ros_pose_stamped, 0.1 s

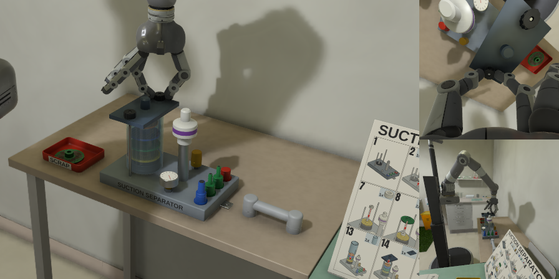R 511 -249 211, 0 0 -100, -26 97 0, 20, tips 0 -22 175, 30 123 159, 0 21 178, -30 123 158. Base. Camera -742 -644 782, 86 18 -47, 24 -97 6
pose: {position: {x: 0.5112, y: -0.2494, z: 0.2107}, orientation: {x: 0.129, y: -0.992, z: 0.002, w: 0.001}}
gripper: {position: 0.0196}
thumb: {thumb_x: 0.0000, thumb_y: -0.0224, thumb_z: 0.1755}
index: {index_x: 0.0303, index_y: 0.1225, index_z: 0.1590}
middle: {middle_x: 0.0000, middle_y: 0.0205, middle_z: 0.1778}
ring: {ring_x: -0.0303, ring_y: 0.1230, ring_z: 0.1583}
base: {forward: 0.0000, left: 0.0000, turn_left: 0.000}

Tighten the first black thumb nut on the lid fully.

pose: {position: {x: 0.5112, y: -0.2497, z: 0.2105}, orientation: {x: 0.103, y: -0.995, z: 0.002, w: 0.001}}
gripper: {position: 0.0027}
thumb: {thumb_x: 0.0000, thumb_y: 0.0006, thumb_z: 0.1645}
index: {index_x: 0.0303, index_y: 0.1135, index_z: 0.1660}
middle: {middle_x: 0.0000, middle_y: -0.0165, middle_z: 0.1578}
ring: {ring_x: -0.0303, ring_y: 0.1150, ring_z: 0.1643}
